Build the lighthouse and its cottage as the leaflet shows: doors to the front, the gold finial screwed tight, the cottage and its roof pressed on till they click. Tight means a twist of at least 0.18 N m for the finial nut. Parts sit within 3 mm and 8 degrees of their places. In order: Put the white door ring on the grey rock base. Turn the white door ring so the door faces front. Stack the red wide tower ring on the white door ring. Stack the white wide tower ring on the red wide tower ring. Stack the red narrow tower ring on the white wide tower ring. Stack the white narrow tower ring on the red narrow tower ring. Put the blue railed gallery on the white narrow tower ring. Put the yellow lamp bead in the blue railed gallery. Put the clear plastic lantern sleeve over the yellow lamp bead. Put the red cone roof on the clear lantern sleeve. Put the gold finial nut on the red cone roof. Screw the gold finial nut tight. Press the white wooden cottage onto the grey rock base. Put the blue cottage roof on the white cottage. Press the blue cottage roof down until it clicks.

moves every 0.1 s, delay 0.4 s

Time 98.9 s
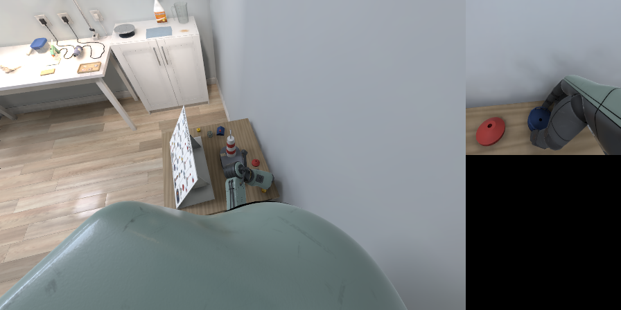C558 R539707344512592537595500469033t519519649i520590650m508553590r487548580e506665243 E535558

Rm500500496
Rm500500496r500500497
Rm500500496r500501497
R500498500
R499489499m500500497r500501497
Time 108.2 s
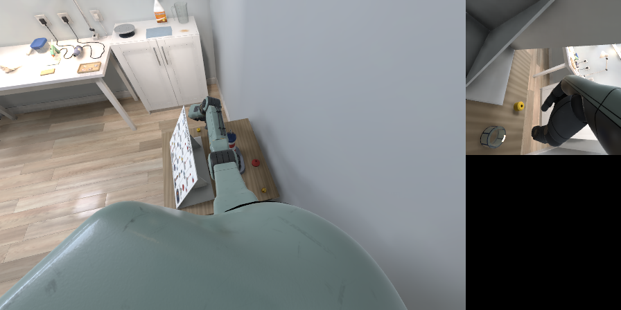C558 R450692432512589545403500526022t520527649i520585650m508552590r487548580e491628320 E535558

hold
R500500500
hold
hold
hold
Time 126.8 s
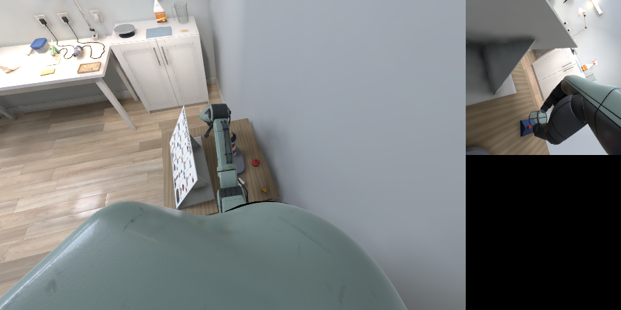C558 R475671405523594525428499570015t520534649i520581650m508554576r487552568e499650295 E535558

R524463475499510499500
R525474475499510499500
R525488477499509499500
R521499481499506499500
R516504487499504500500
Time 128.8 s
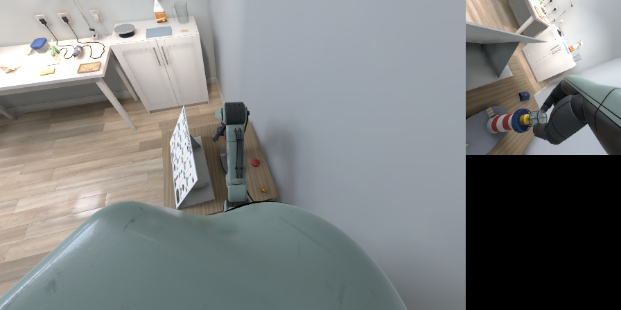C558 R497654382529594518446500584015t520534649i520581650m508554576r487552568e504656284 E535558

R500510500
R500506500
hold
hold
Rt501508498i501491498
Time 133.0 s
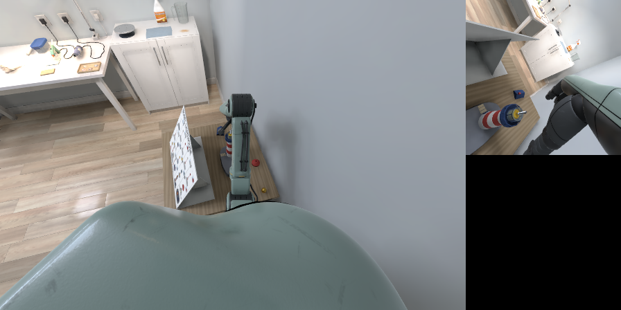C558 R503646385529594518447500585082t519487647i520624649m508552590r487548580e507653291 E535558

R525542487497523512500t500511500i500490500
R524543486498522511500t500510499i500489498
R523542485499519510500t500510495i500489492
R523543485500514508500t501511487i501489487
R522543486500510505500t502511483i501492486
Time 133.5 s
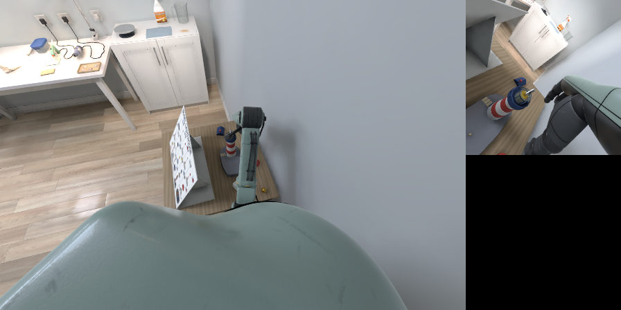C558 R515663379517598504475500597060t519502649i520610650m508552590r487548580e511658279 E535558

R519539487500507503500t501505489i501496492
R516533488500504502500t501504492
R512525491500502501500t500501497i501499497
R508517494501502500500
R504508497501501500500t500500499
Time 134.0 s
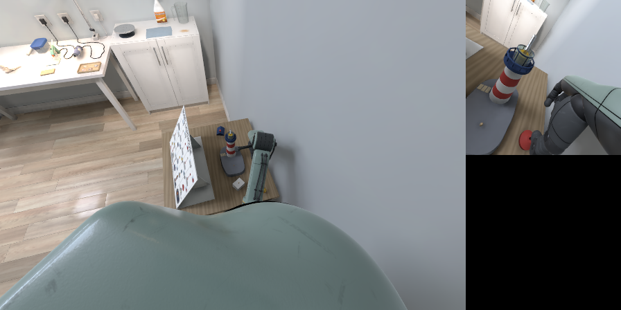C558 R527687371502600500504500600033t521520634i521592636m508552590r487548580e511663263 E535558

R501503499i500500499
hold
hold
hold
hold
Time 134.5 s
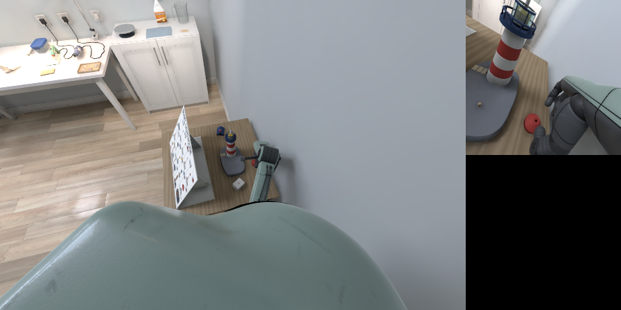C558 R532697368500600500508500600030t521522630i522591632m508552590r487548580e511664258 E535558

Re500497500
Re500494499
R500501500e499492498
Re499491498
Re499489497
Re499487497
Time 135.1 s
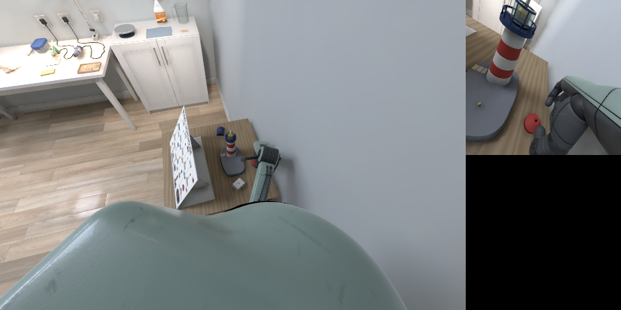C558 R532699368500600500508500600030t521522629i522591631m508552590r487548580e511664258 E535558

Re499485497
Re499484497
Re499482497
Re499481497
Re499480497
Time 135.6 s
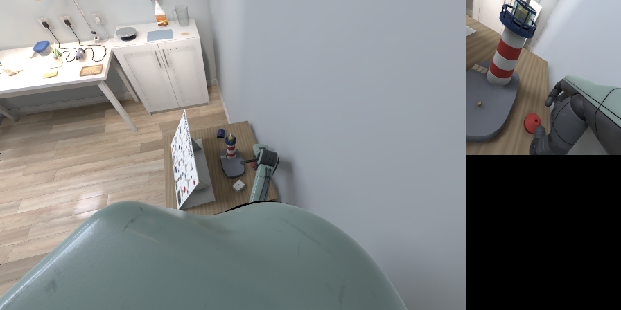C558 R532706368500600500508500600030t521522629i522591631m508552590r487548580e510664256 E535558

Re499480498
Re500480498
Re500480499
Re500480499
Re500480500
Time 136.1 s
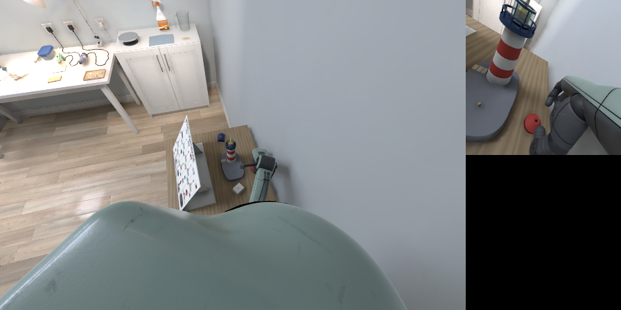C558 R532716368500600500508500600030t521522629i522591631m508552590r487548580e510664255 E535558

Re500480501
Re500480501
Re500480502
Re501480502
Re501480503
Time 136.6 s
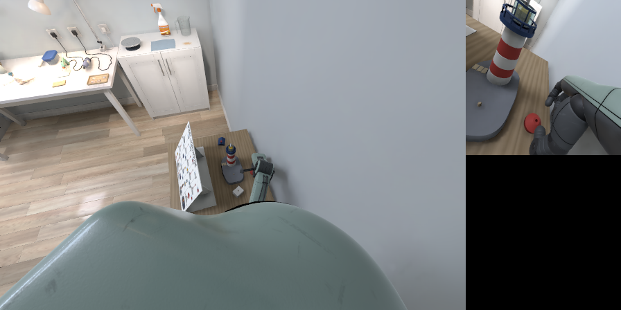C558 R532728368500600500508500600030t521522629i522591631m508552590r487548580e510664255 E535558

Re501480503
Re501481504
Re501484503
Re501488503
Re501491502
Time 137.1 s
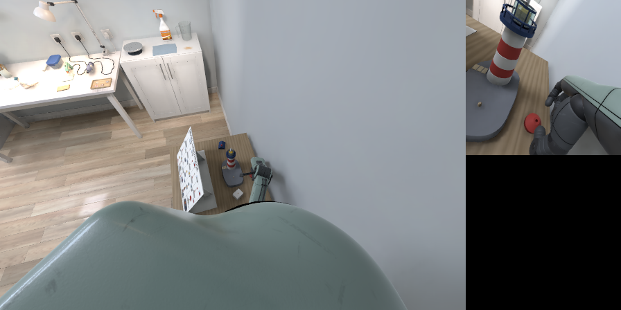C558 R532739368500600500508500600030t521522629i522591631m508552590r487548580e511664257 E535558

R500499500e500493501
R500499499e500494501
hold
hold
hold
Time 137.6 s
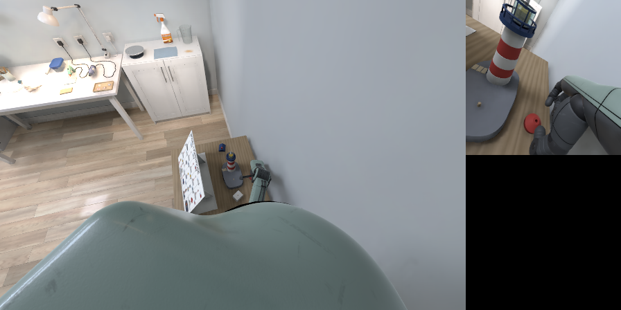C558 R532745368500600500508500600030t521522629i522591631m508552590r487548580e511664258 E535558

hold
R500509501
R500518502
R500522502
R501522502
R501520501
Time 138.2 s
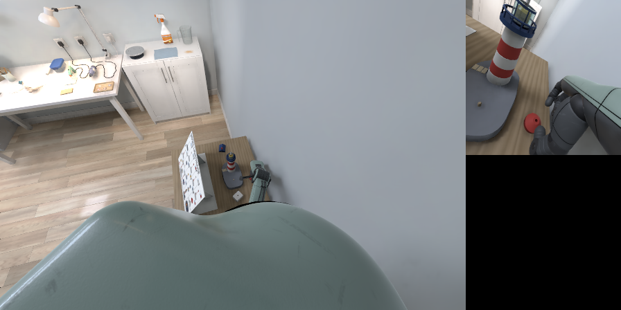C558 R532747368500600500508500600030t521522629i522591631m508552590r487548580e511663259 E535558

R500516501500500500500
R500510500
hold
hold
Rt500501499i500498499
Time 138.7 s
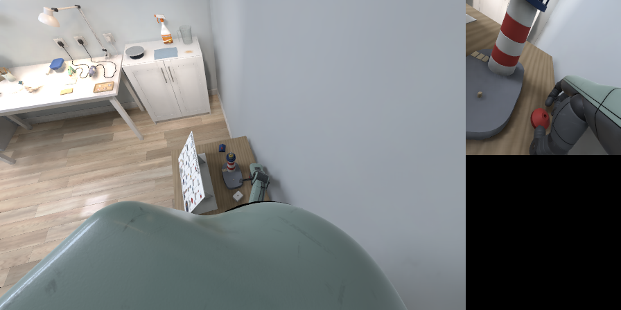C558 R533758369500600500508500600030t521522629i522591631m508552590r487548580e513662265 E535558

Rt501505499i501495499
hold
Ri501495500
Rt500502500i500495500
Rt500500499i500499500
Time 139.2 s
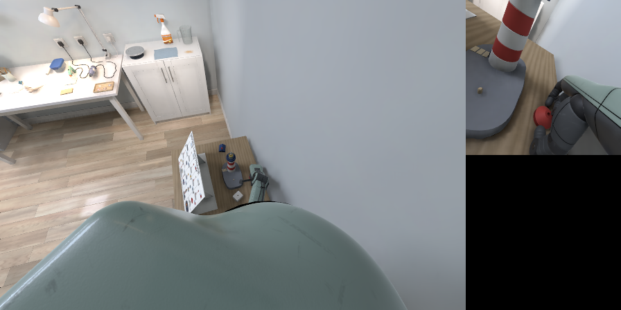C558 R533760369500600500508500600028t521523629i522589630m508552590r487548580e513662266 E535558

Rt500503499i500497499m500500497r500500498
Rt501506498i501495498m500499496r500500496
Rt500506499
Rt500507499i501493498m500500496r500500496
Rm500500496r500500497
Rm500500496r500500497
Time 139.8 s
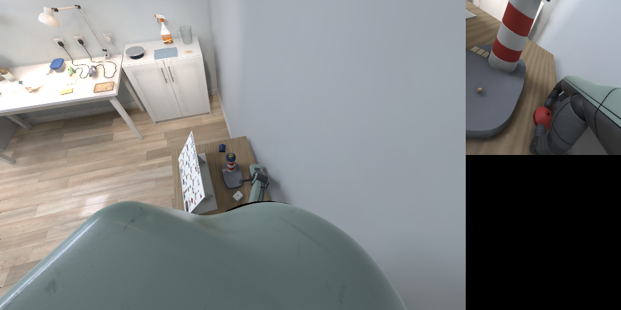C558 R533760369500600500508500600024t522526629i522586631m508552588r487549579e513662266 E535558

Rt500507498m500500496r500500497
R500499500
R500490500m500500496r500501497
R499478500
R494467500m500501497r500501497
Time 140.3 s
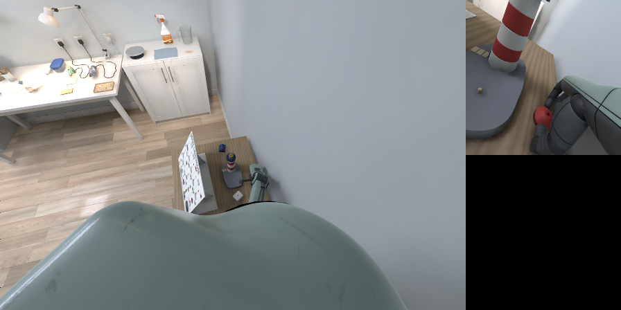C558 R533760369500600500508500600024t522526629i522585631m508552582r487549573e513662266 E535558

R487459500
R481456501m500502498r500501498
R477457503499501500500
R478457505
R482455507r500501499
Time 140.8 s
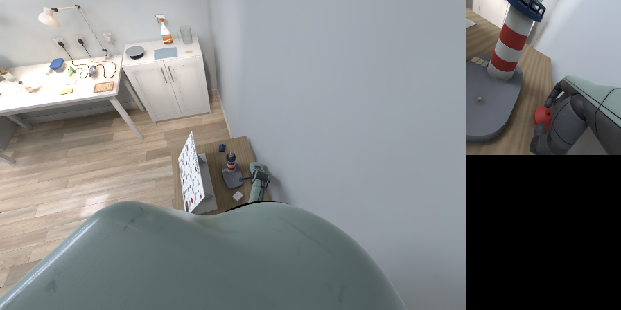C558 R531749369500600500508500600024t522526629i522586631m508552577r487550569e511663259 E535558

R485454507500501500500
R486453508
R485453509499501500500
R483455511
R477459514499503500500
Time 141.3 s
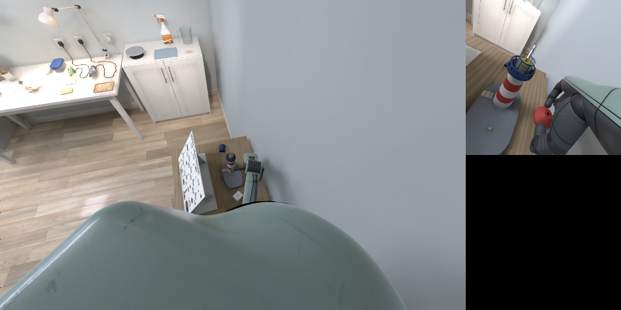C558 R520724371501600500509500600025t522526629i522586631m508554576r487551567e508664256 E535558

R471466515499504500500
R469481515500504500500
R470495514500503501500
R477504509500502501500
R485507506500501501500
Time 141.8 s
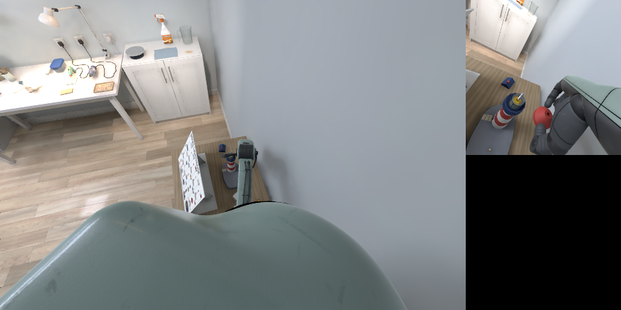C558 R510699377501600500514500599025t522526629i522586631m508554576r487551567e507663264 E535558

R493506502
hold
R500500500
hold
hold
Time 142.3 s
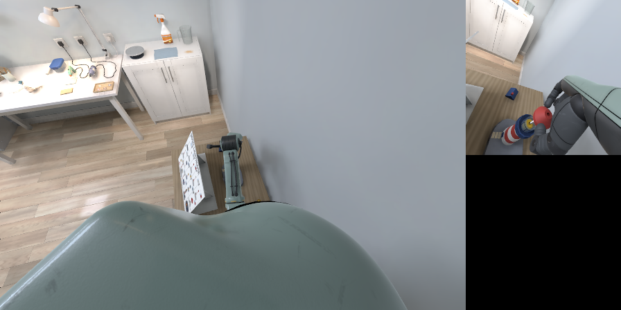C558 R497699383500600499518500598025t522526629i522586631m508554576r487551567e504661269 E535558

R500504500
R500507499
R500508499
R500508500
R500507500
R500506500
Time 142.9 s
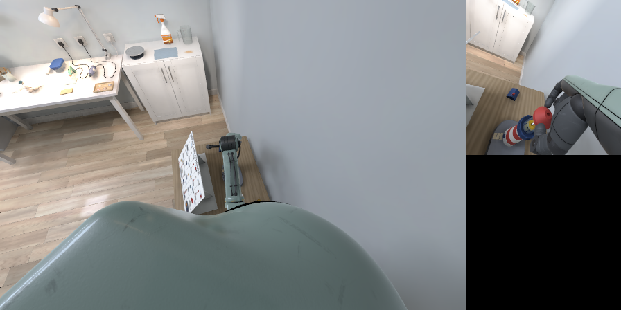C558 R497700383500600500518500598025t522526629i522586631m508554576r487551567e504662268 E535558

R500504500
hold
hold
R501507500
R501513500
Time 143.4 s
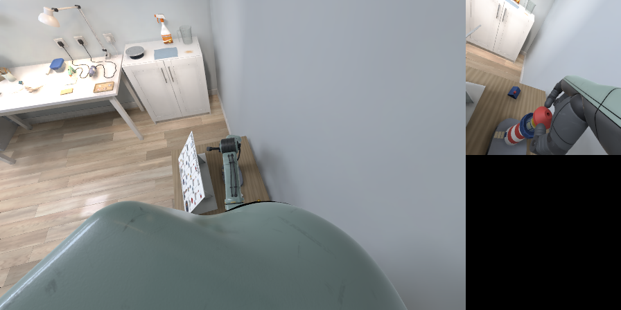C558 R497704383500600500518500598025t522526629i522586631m508554576r487551567e504662268 E535558

R500514500
R500511500
R500506500
hold
hold
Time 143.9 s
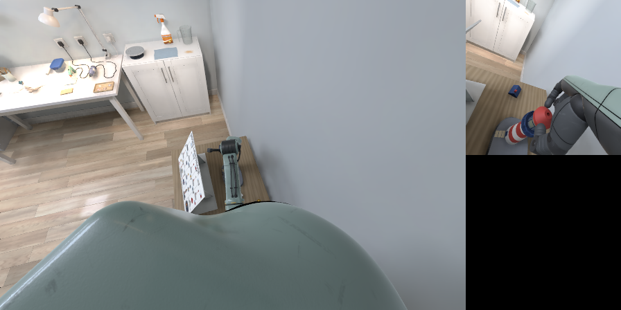C558 R497708383500600500518500598025t522526629i522585631m508554576r487551567e504662267 E535558

Rt500505498i501495498
Rt500502500i500498500
Rt500499500i500501500
hold
Rt500498500i500502500
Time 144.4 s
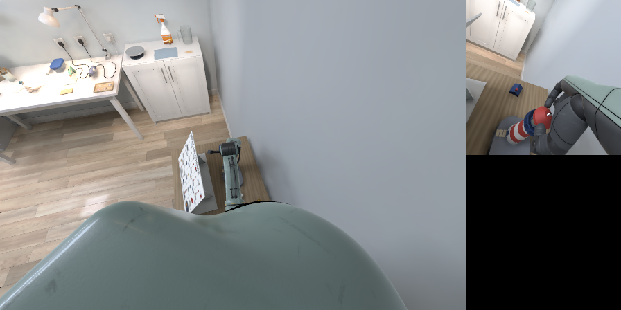C558 R497710383500600500518500598025t522526629i522586631m508554576r487551567e504662267 E535558

Rt500498500
Ri500502500m500499506r500498505
Rm500499507r500499506
Rm500501508r500500508
Rm500500507r500499507
Rm500500506r500499506
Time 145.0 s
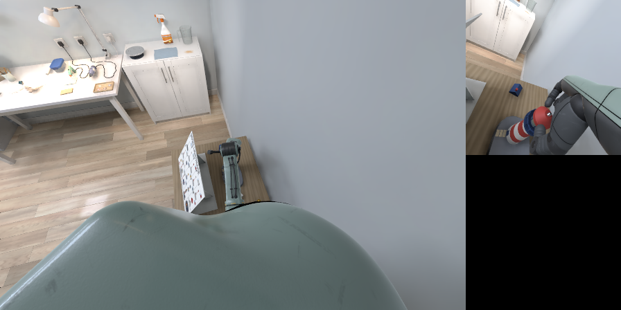C558 R497710383500600500518500598028t522524629i522588631m508554577r487551568e504662267 E535558

Rm500499505r500498504
hold
R500498500t500499499i500501499
R500490500t499497502i499503502
R500481500
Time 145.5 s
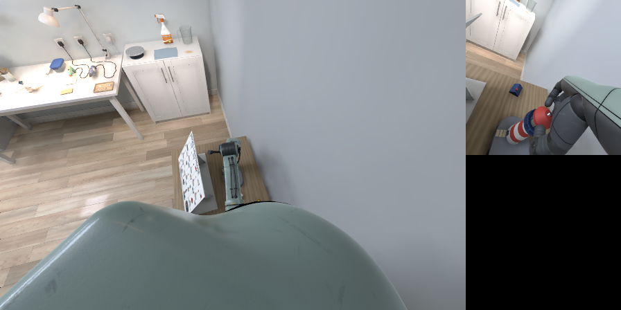C558 R497710383500600500518500598028t522524629i522588631m508553588r487549579e504662267 E535558

R500474500
R500471500t500500501
R500475500
R500482500
R500491500
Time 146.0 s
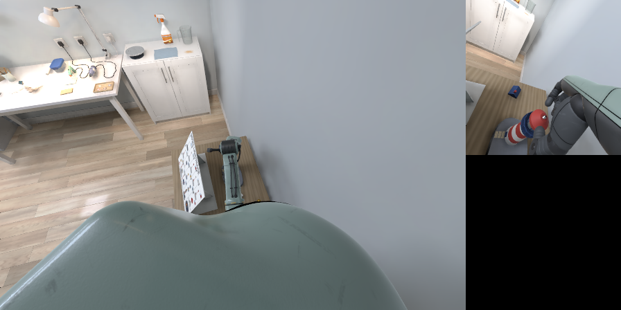C558 R497702383500600500518500598032t521521631i521591633m508553589r487548579e504662268 E535558

hold
hold
hold
Rt500498504i499504506
Rt501489513i498514514
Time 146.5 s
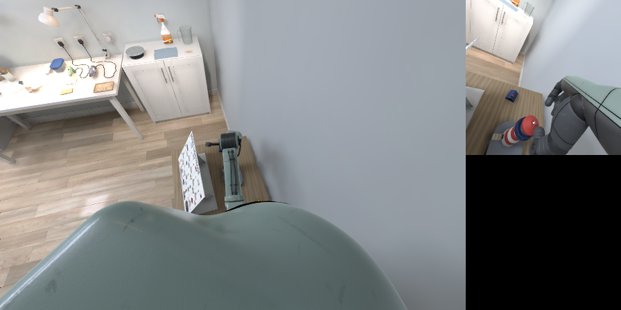C558 R497694383500600500518500598032t522521631i521592633m508553589r487548579e504661270 E535558

Rt502476516i498526515
Rt502470512i500524510
Rt501477504i501518502
Rt497489499
Rt496496499i500503499
hold
Rt498501500i499499500
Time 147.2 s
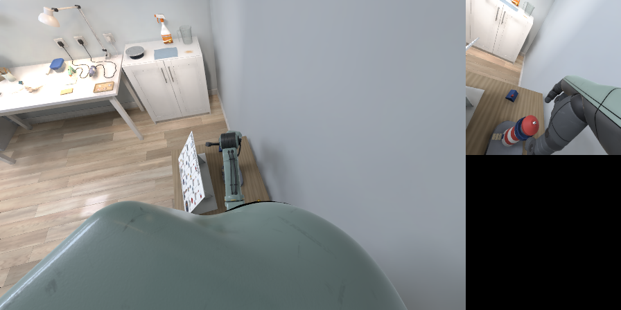C558 R497694383500600500518500598074t524494649i519620649m508553589r487548579e504661270 E535558

R505500495t499510501i499496501
R514501488t500513501i500493501
R523506480t500513501i500493500
R529513472500499500500t500511500i500493499
R531521469500498500500t499511500
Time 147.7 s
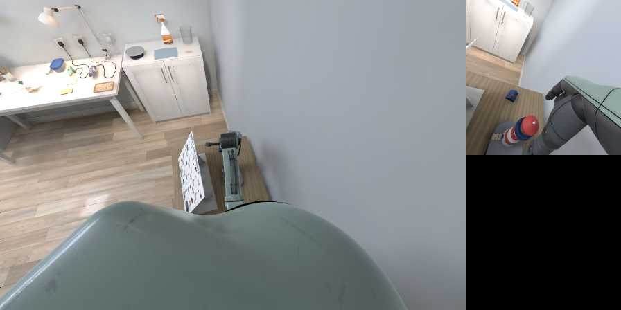C558 R497694382500600500518500598080t520488648i519622649m508553589r487548579e504661269 E535558

R529527469t500512500i500495499
R526531469500497500500t500512500i500493500
R524533469500494500500t500511500i500490500
R524533469500492500500t500509500i500489500
R523533469500490500500t500509500i500489500
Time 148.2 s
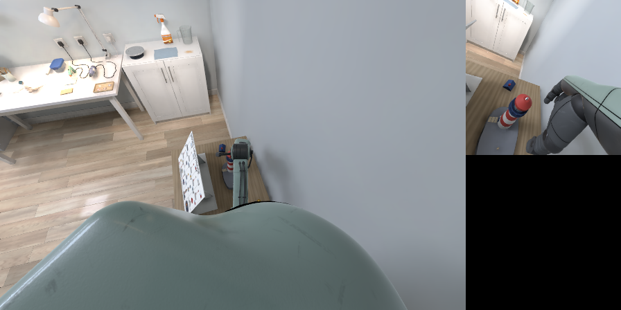C558 R511701369500600500516500599055t519507649i519610650m508553589r487548579e507664253 E535558

R522533468500490500500t500507500i500489500
R522534468500492500500t500501500i500490500
R522534469500494499500t500502500i500495500
R522534469500495499500t500499500
R521531471500496499500t501505499i501496499m500500499r500500499
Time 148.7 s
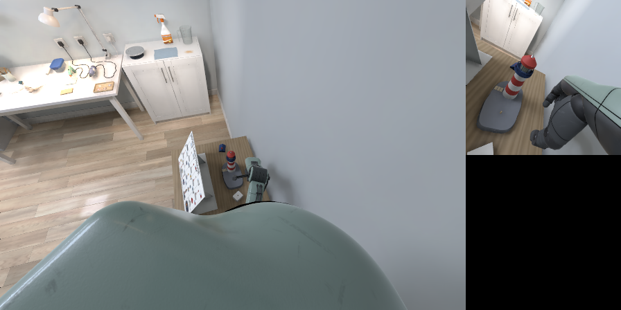C558 R525720351499600500501500600032t519523649i519595650m508553589r487548579e505665238 E535558

R519527474500496499500t500501500i500498500m500500501r500500501
R515522479499496499500t500501500i500498500m500500501r500500501
R511516485t500504500i500495500m500500499r500500499
R506509491499499499500t500501500i500499500m500501500r500501500
Rt500499500m500500501r500501500
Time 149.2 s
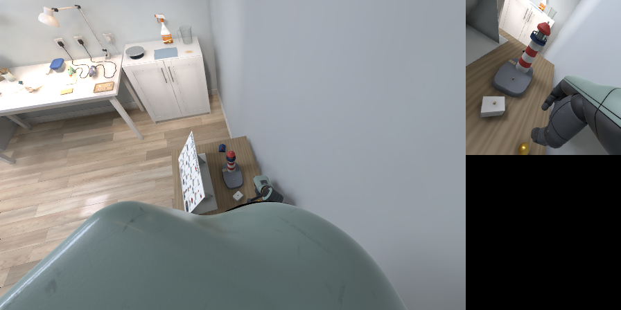C558 R537738334499600501491499600024t520526648i520587650m508552589r487548579e500664233 E535558

R500500500500500500500m500500501r500500501
hold
Rt500500501
R500505499t500501500i500499500
R499513499t500506499i500495499m500500499r500500498
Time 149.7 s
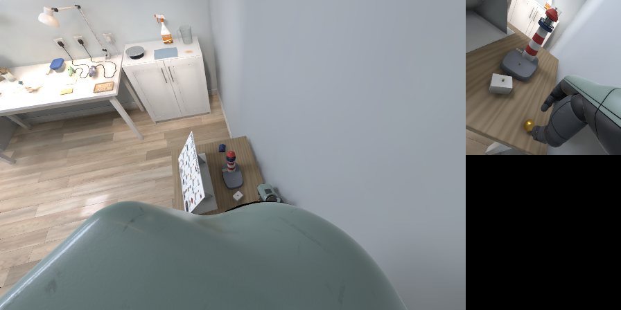C558 R541744328500600500487500599023t520527649i520585650m508553590r487549580e499664233 E535558

R499518498t500502499i500499500m499500500r500500499
R499519498t500503500i500499500m499500500
R499518499t500505499i500496499m500500498r500500499
R499515499t501509498i501492498m501500496r500500496
R499510499t500498500i499501500m501500501r500500501
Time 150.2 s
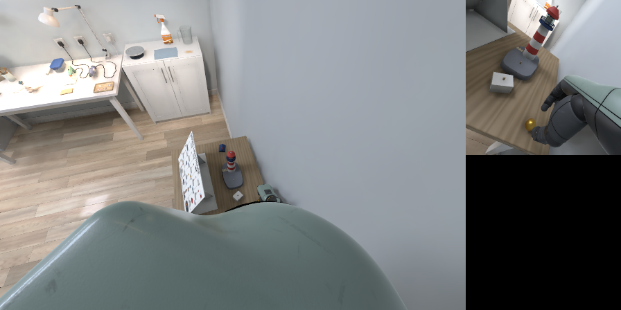C558 R540748328500600500487500599020t520529648i520583650m508552589r487549579e500664234 E535558

hold
Rt499493502m500500503
R500500499t500497501i500502501
Rt500503500i500497500
Rt500507500i500496500
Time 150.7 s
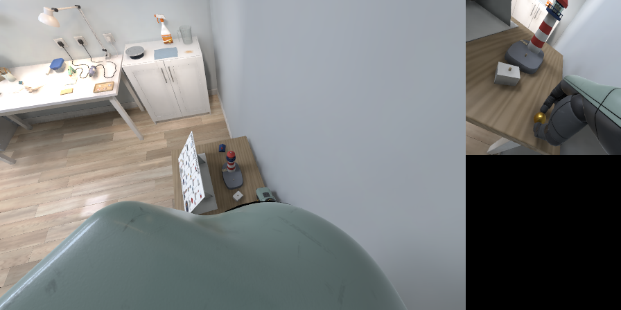C558 R540756328500600500487500599014t520533647i520581649m508552588r487548578e501664235 E535558

Rt500506500i500495500
Rt500505500i501496500
Rt500504500i500496500
Rt500504500i501495500
Rt500501500i500498500
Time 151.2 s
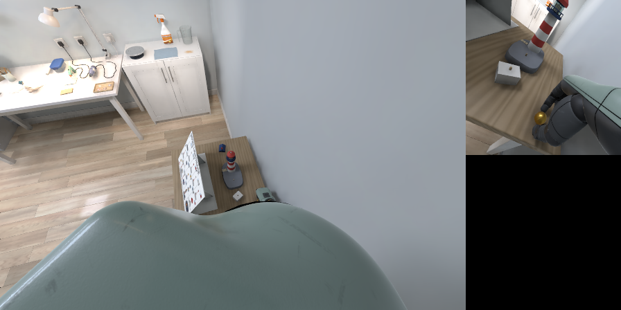C558 R540756327500600500487500599015t519533649i520581650m508552589r487548580e501664235 E535558

Rt500503499i500497499
Rt501507498i501493498m500500497r500500497
Rt501510497i501490497m500499496r500500496
hold
Rt501510498m500500496r500500497
Rm500500496r500500497
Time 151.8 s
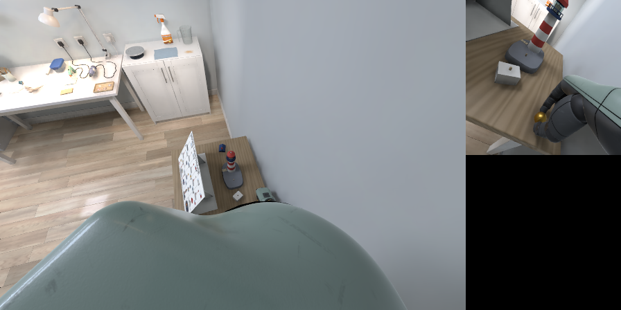C558 R540756327500600500487500599010t519536649i520578650m508552589r487548580e501664235 E535558

Rm500500496r500500497
Rm500500496r500501497
R499493501m500500496r500501497
R499481503
R495469508500498499500m500501497r500501497
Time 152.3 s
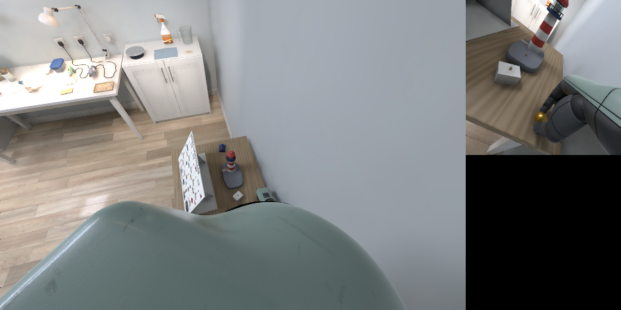C558 R540756327500600500487500599008t520537649i521577650m508552583r487549574e501664235 E535558

R488461514500495499500
R481459519500493498500
R476461523500491498500m500501498r500501498
R474463525500488498500
R475463527501485499500
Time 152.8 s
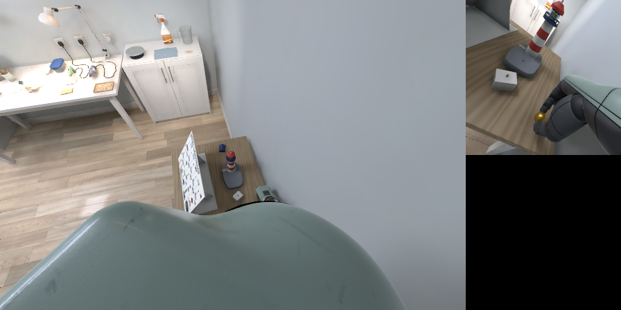C558 R538745330501600500485500599008t520537649i521577650m509552578r487550570e500664233 E535558

R476462528501482500500
R477462529500479501500
R478462530499477502500
R478462530499477501500
R478463531500482501500
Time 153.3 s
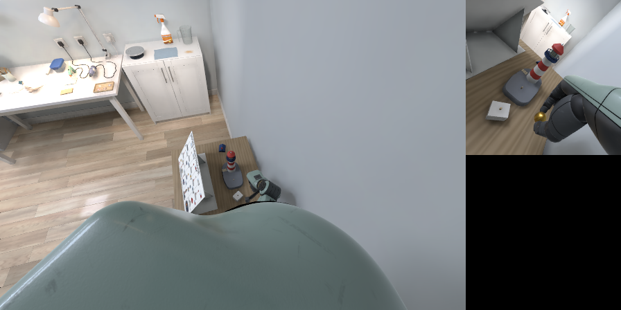C558 R525724343505600502463500593009t520537649i521577650m509554575r487551567e505665239 E535558

R477465532500488502500
R475467533500493502500
R475470535500496501500
R477480535499495501500
R480493533498493502500
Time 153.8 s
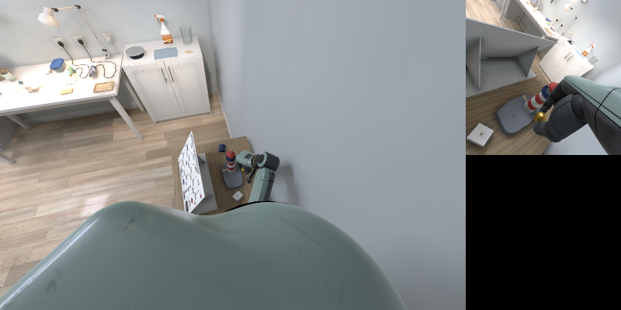C558 R512703360504600503432500573009t520537649i521577650m509554575r487551567e511663261 E535558

R485502527498493502500
R490506519499494502500
R495505511500496502500
hold
hold
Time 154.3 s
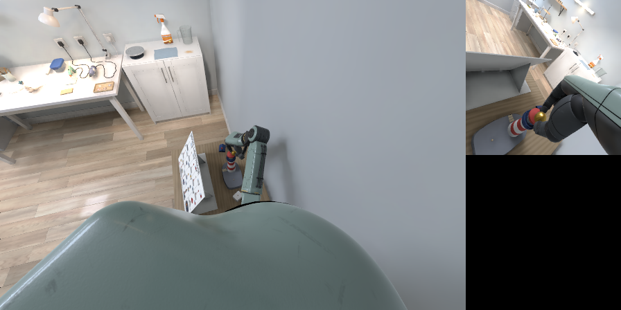C558 R500693378502600500423501564009t520537649i521577650m509554575r487551567e513657282 E535558

hold
R500501500
R500504500
R500506500
R500506500
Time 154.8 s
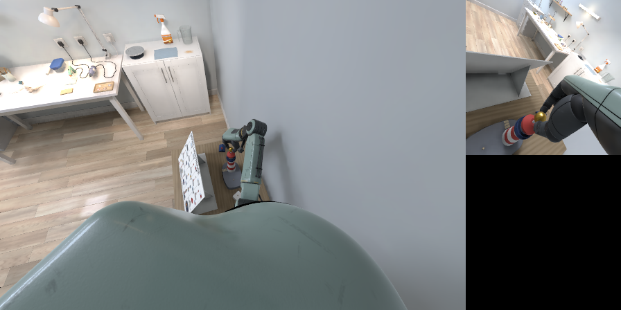C558 R498694382500600500421500561009t520537649i521577650m509554575r487551567e513655285 E535558

R500506500
R500506500
R500505500
R500503500
hold
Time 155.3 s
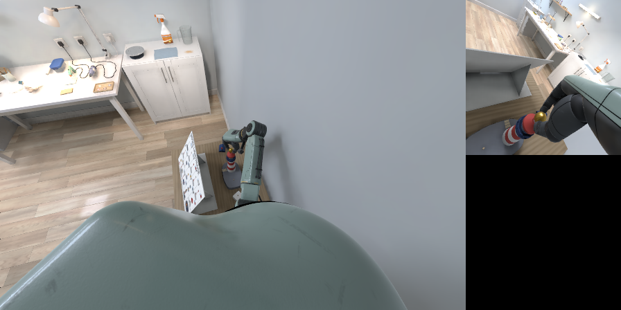C558 R498697382500600500421500561009t520537649i521577650m509554575r487551567e513656285 E535558

hold
R500500500500516500500t500514496i502487497
R500500500500531500500t500515495i502486496
R500500499501535500500
R500500499501534500500
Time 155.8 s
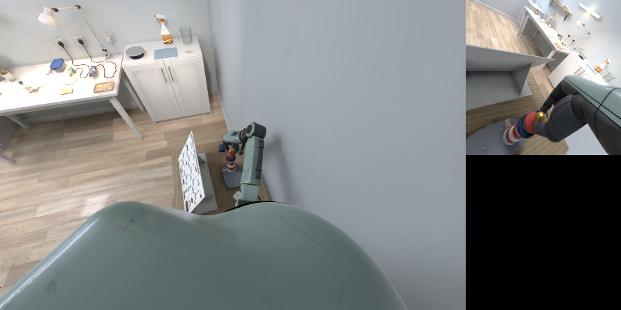C558 R498699382500600500421500561009t520537649i521577650m509554575r487551567e513656284 E535558

R500500500501533500500
R500500500500532499500
R500500500500531499500
R500500500500531500500
R500500499500531500500
